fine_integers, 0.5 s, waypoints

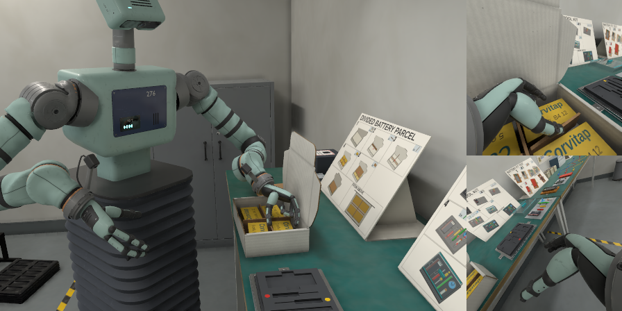R 410 -250 136, 27 84 -47, 81 -47 -36, 81, tips 13 -10 103, 18 89 104, 3 90 105. L 519 106 53, 43 -59 -68, -81 -58 0, 38, tips 13 -3 105, 13 -70 106, 6 -38 53. Base. Camera 1018 -649 463, -64 73 -25, 76 65 -4
40994,-25031,13554,-20015,-8847,-8723,8060,1261,-1033,10330,1783,8897,10428,339,8962,10529,51923,10620,5263,23009,-11845,10052,3821,1314,-283,10473,1277,-6962,10593,564,-3766,5322,0,0,0

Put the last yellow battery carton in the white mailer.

41016,-25017,13551,-20022,-8848,-8715,8060,1258,-1031,10331,1784,8895,10429,337,8960,10529,51707,10501,7274,22986,-11842,10033,3746,1304,-459,10472,1278,-7326,10494,564,-3774,5322,5,-15,-2
